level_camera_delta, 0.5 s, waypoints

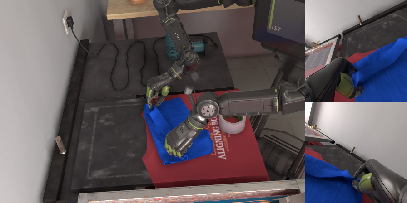R -73 900 985, -33 89 -31, -88 -41 -23, 0, tips 13 40 123, 16 56 125, 7 45 62, -10 43 56, -22 41 51. L 15 916 777, 5 99 16, 93 -11 35, 29, tips 15 -16 125, 15 -76 126, 6 -43 74, -10 -40 66, -21 -39 60. Camera 946, -6 66 74, 100 8 0

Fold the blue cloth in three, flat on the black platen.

Rt503510497i502489496m500500501r500499500l500500500 L492500498503500495501t500500500i500500500m500500500r500500500l500500500
